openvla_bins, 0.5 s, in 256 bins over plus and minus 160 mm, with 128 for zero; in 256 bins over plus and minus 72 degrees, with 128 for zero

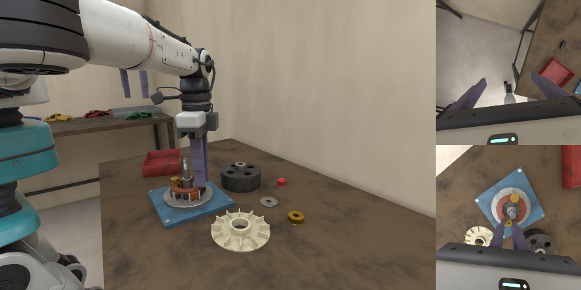R -39 81 532, 5 96 29, 22 -29 93, 20. L -348 -214 947, 5 96 29, 78 14 -61, 128. Base. Camera 292, -5 -96 -29

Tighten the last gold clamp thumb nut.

126 129 127 132 210 152 69 128 128 128 128 128 128 255 128 128 128
